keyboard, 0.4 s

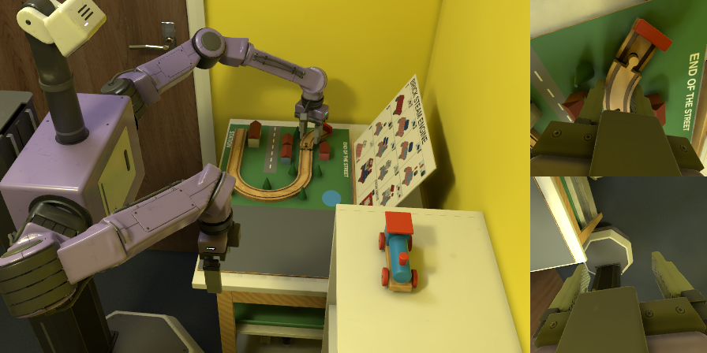R -99 890 756, 0 100 0, -11 0 -99, 94. L 137 1105 1477, 0 100 0, 86 0 -50, 40. Base. Camera 1882, 0 65 76, 100 1 0

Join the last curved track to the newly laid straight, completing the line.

L> f8 x12
